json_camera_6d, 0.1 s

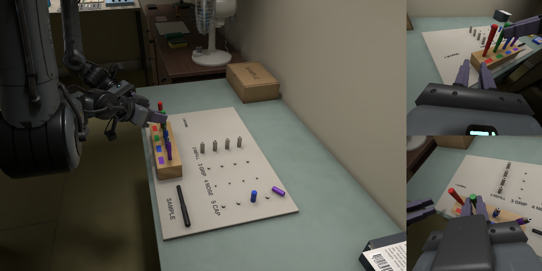R -130 -55 890, 60 11 79, 69 44 -58, 14. L -207 -99 1017, 86 50 -10, -40 55 -73, 25. Base. Camera 1409, 0 -80 -60
{"right": {"position": [-0.130, -0.055, 0.890], "rotation": [0.410, -0.892, -0.189, 0.689, 0.439, -0.577], "gripper": 0.014}, "left": {"position": [-0.207, -0.099, 1.017], "rotation": [0.312, -0.670, -0.674, -0.403, 0.549, -0.733], "gripper": 0.025}, "base": [0.000, 0.000, 0.000]}

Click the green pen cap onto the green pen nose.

{"right": {"position": [-0.131, -0.049, 0.894], "rotation": [0.420, -0.892, -0.167, 0.692, 0.434, -0.578], "gripper": 0.000}, "left": {"position": [-0.208, -0.099, 1.017], "rotation": [0.313, -0.670, -0.674, -0.403, 0.549, -0.732], "gripper": 0.025}, "base": [0.000, 0.000, 0.001]}
